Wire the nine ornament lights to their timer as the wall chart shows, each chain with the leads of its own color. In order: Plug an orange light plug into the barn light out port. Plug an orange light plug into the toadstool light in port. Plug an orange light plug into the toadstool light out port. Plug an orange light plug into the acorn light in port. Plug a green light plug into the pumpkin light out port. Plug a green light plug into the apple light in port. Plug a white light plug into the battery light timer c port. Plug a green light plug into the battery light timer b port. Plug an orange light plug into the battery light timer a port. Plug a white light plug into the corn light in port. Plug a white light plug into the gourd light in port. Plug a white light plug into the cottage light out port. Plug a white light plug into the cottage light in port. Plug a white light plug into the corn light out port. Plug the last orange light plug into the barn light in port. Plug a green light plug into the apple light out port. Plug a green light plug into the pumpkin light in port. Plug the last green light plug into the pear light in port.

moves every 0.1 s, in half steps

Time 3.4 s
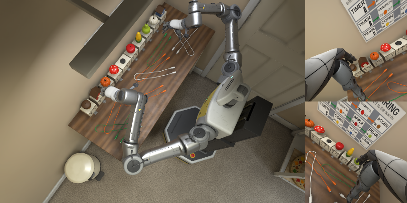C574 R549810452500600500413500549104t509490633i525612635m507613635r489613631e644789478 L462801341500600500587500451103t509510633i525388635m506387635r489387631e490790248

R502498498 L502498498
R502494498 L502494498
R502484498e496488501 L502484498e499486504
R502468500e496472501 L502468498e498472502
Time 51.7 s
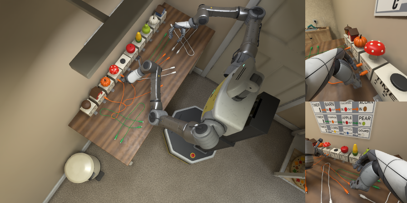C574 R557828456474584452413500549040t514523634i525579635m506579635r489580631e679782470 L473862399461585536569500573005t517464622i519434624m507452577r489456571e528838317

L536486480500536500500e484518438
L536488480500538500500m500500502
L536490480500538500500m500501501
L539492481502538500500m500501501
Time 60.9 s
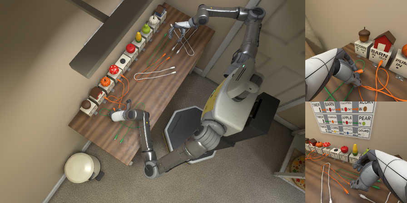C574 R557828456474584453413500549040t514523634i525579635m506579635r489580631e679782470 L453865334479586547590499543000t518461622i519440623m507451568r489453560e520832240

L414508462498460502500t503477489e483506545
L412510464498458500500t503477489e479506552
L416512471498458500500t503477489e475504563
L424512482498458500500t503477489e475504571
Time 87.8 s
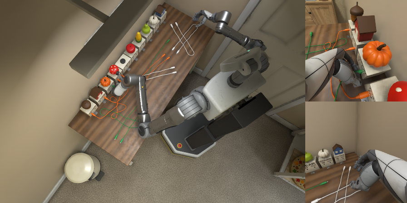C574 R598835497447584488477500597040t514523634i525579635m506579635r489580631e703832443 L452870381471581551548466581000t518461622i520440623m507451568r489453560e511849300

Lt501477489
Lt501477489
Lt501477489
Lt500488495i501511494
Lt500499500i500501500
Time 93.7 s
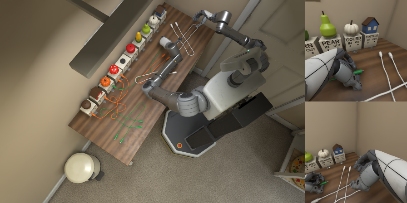C574 R598835497447584488477500597040t514523634i525579635m506579635r489580631e704832443 L552877483532584544580500441011t517468621i518430623m507453580r489456571e516840365

Lt500501501
hold
Lt500500501i500501501
Lt500497501i500504501
hold
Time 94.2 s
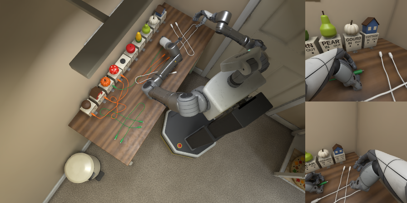C574 R598835497447584488477500597040t514523634i525579635m506579635r489580631e704832443 L552877483532584544580500441010t517468622i518431624m507453580r489456571e516840365

Lt500496500i500505500
Lt500496500i500505500
hold
Lt500497501i500504501
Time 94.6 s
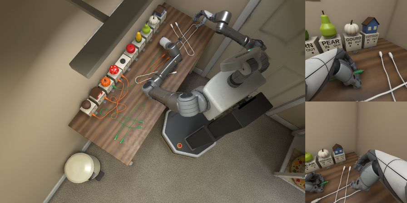C574 R598835497447584488477500597040t514523634i525579635m506579635r489580631e704832443 L552877483532584544581500441002t517464621i519437623m507453580r489456571e516840365

Lt500497501i500504501
Lt500501500i500499500
Lt500493497i501507496m500500499r500500499
Lt501484494i503515491m500500497r500500497
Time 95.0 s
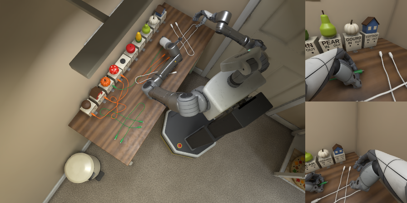C574 R598835497447584488477500597040t514523634i525579635m506579635r489580631e704832443 L552878482532584544580500441000t518463621i519439622m507453579r489456570e516840365

L500504498500498500500t502478491i504521487m500500496
Lt502479492i504519489m500500496r500500497
Lt502479492m500500497r500500497
Lt502479492m500500497r500500497
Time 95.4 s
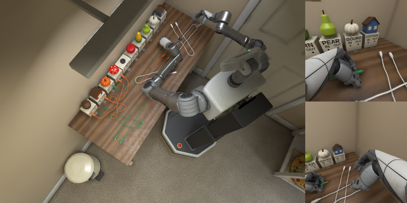C574 R598835497447584488477500597040t514523634i525579635m506579635r489580631e704832443 L552878482532584544581500441000t518462621i520441622m507453574r489456566e517840366

Lt502479491m500500497r500500497
Lt502479491m500500497r500499497
Lt502479491m500500497r500499497
Lt502479492m500500497r500499497
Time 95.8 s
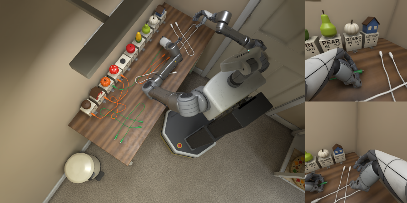C574 R598835497447584488477500597040t514523634i525579635m506579635r489580631e704832443 L552878482532584544581500441000t518462621i520441622m507453570r489455562e517840366

Lt502479492m500499497
Lt502479491r500499499
L498502498t502479491m500499499r499498499
L498492498t502479491
L498478498t502479491
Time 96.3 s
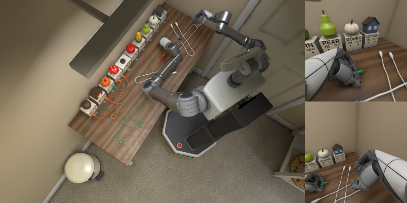C574 R598835497447584487477500597040t514523634i525579635m506579635r489580631e704832443 L552877482532584544581500441000t518462621i519441622m507452568r489453560e517840366

L499466496500494498500t502481493i503516491
L501460494497484497500t501487495i502511494m500499499r500500499
L500458492495474495500t501491497i501508497e517496521
L498458490494468493500t501488496i502510495
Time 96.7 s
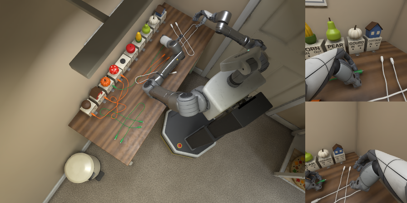C574 R598835497447584488477500597040t514523634i525579635m506579635r489580631e704832443 L551870482529584546587497450000t518461621i519440623m507451567r488453559e518840368

L497460486494464491500t501486494i502513493r500500501
L494464483494464491500t502483493i503516491
L492464481494464491500t502481492i504517490m500500501
L487464480494462491500t502479491i504519488e529500522
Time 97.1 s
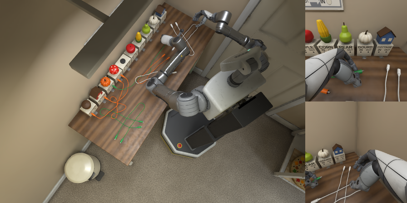C574 R598835497447584487477500597040t514523634i525579635m506579635r489580631e704832443 L550863480524584549595490470000t518461621i519440623m507451567r488453560e524841371

L487466478496462491500t502479491e529498520
L485470479496464491500t502478490i504521488e528500516
L479472478498464490500t502478490e528500514
L477476478498462490500t503478490e526500515
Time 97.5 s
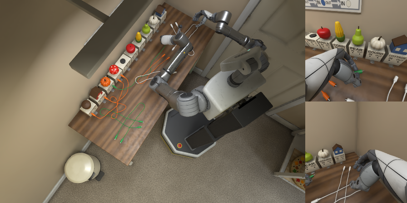C574 R598835497447584487477500597040t514523634i525579635m506579635r489580631e704832443 L546856475516584552598481500000t518461622i520440623m507451568r488453560e530841374

L471480480498462490500t503477490
L468486485498462490500t503477489
L465492489500462490500t503477489
L464498496502464489500t503477489
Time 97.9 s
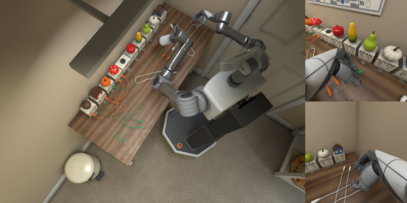C574 R598835497447584488477500597040t514523634i525579635m506579635r489580631e704832443 L539853473508583555593474526000t518461622i520441623m507451568r488453560e535842376

L464504502502464491500t502479491i503518489
L465506508502464491500t502478490i503519488
L469508509503470493500t503477489i504520487
L475510509503478495500t503477489e503488516
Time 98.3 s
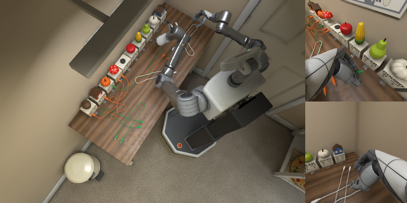C574 R598835497447584488477500597040t514523634i525579635m506579635r489580631e704832443 L532855474500582558582467547000t518461622i520441623m507451568r488453560e539841379

L485506505502488498500t503477489
Lt502482492i503516491m500500499
Lt502488495i502510495r500500499
Lt501490496i501508496
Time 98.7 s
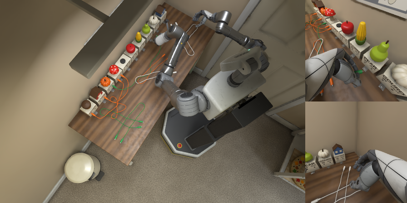C574 R598835497447584488477500597040t514523634i525579635m506579635r489580631e704832443 L530856475498581558579466551000t518461622i520440623m507451567r488453560e538840380

hold
hold
hold
B499499504
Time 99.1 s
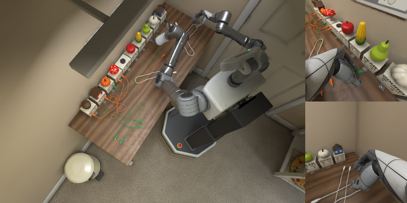C574 R598835497447584487477500597040t514523634i525579635m506579635r489580631e704832443 L530856475498581558579466551000t518461622i519440623m507451567r488453559e538840380

B497496515
B495491531
B492486546
B490482558
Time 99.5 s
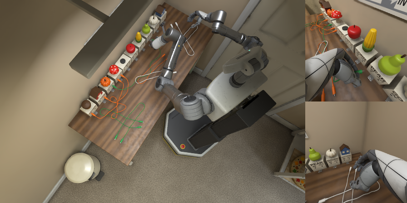C574 R586835494448584482467500595040t514523634i525579635m506579635r489580631e699832449 L521856465492581557573466559000t518461622i519440623m507451567r488453559e539840373

B489480567
B489479572
B489479571
B489480566
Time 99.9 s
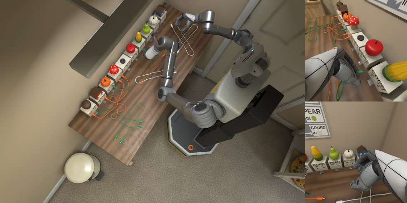C574 R565835484453584472449500586040t514523634i525579635m506579635r489580631e684832464 L506856443480581555560466572000t518461622i519440623m507451567r488453559e542840357

B490483558
B492487545
B495491530
hold
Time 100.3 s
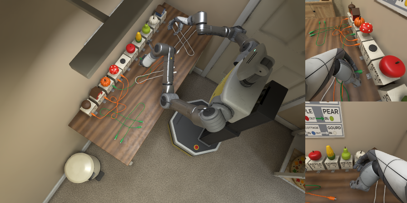C574 R553835477457584467439500579040t514523634i525579635m506579635r489580631e672832471 L500855429474581552551466579000t518461622i519440623m507451567r488453559e547840346

hold
hold
hold
hold
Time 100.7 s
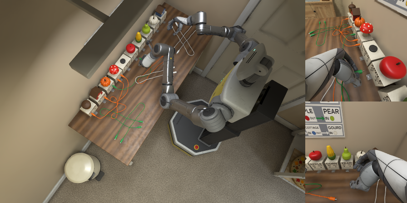C574 R553835477457584467439500579040t514523634i525579635m506579635r489580631e672832471 L500856429474581552551466579000t518461622i519440623m507451567r488453559e547840346

hold
hold
hold
L501520496
L499540494
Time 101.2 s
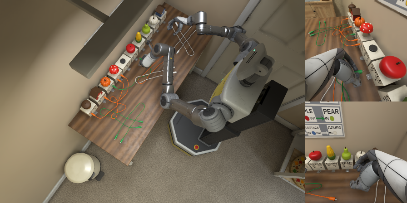C574 R553835477457584467439500579040t514523634i525579635m506579635r489580631e672832471 L500857430474581552551466579000t518461622i519440623m507451567r488453559e547840346

L493550497
L484548503t501489496i502511495m500500501r500500501
L476540511t501489496
L469530517t502486494i503513493
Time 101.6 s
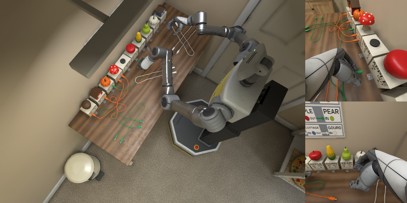C574 R553835477457584467439500579040t514523634i525579635m506579635r489580631e672832471 L498866430474582552551466579000t518461622i519440624m507451567r488453560e548841345

L471518517t502484493i503515492e485480514
L476510511t502482492i503517490
L486502503t503480490i502519488
Lt502481491i502518489
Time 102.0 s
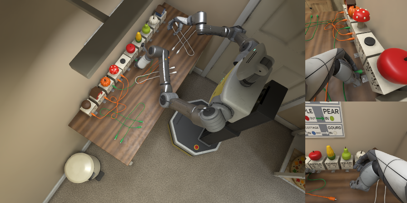C574 R553835477457584467439500579040t514523634i525579635m506579635r489580631e672832471 L492871434474582552551466579000t518461622i519440623m507451568r488453560e546838347

Lt502486494i503512494m500500499r500500499
Lt501490496i501508496
Li500509496
L500498498
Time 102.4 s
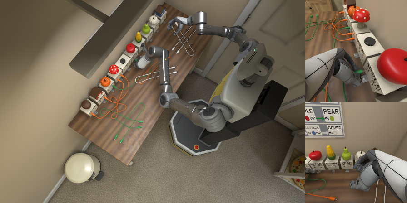C574 R553835477457584467439500579040t514523634i525579635m506579635r489580631e672832471 L492870434474581552551466579000t518461622i519440624m507451567r488453559e546838347

Lr500500501
L500498500502498500500
L498498502502494502500
L497496505503490503500
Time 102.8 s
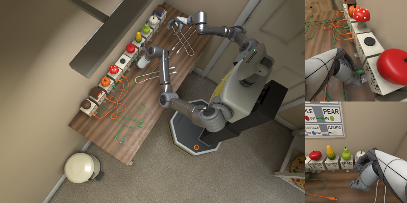C574 R553835477457584467439500579040t514523634i525579635m506579635r489580631e672832471 L491871434473581552550465579000t518461622i519440624m507451567r488453560e546838348

L495496505501492504500
L493498504500496502500
L493498504e490488508
L494498501e484488503
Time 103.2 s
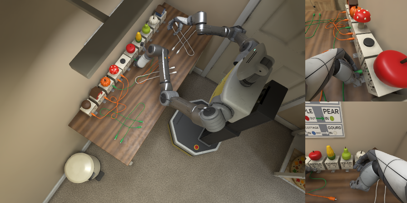C574 R554835477457584467439500579040t514523634i525579635m506579635r489580631e672832471 L490870436470580551547466581000t518461622i519439624m507451567r488453560e546837350

L494498501t502489496i502511495m500500501
L492498502t502487495i502513493
Lt502484493i502515491
L492498502t503482492i504517490
